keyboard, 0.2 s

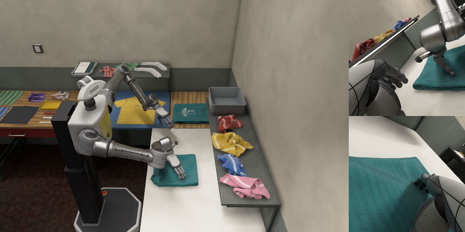R 15 1485 1294, 0 100 0, 55 0 -83, 104, tips 6 -39 114, 24 143 112, 6 143 112, -12 143 108. L -66 1312 1598, 24 94 -24, -66 34 67, 99, tips 9 7 134, 25 -108 135, 7 -109 135, -11 -109 132. Base. Camera 1485, 0 61 80, 100 0 0

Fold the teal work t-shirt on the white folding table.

L> x1
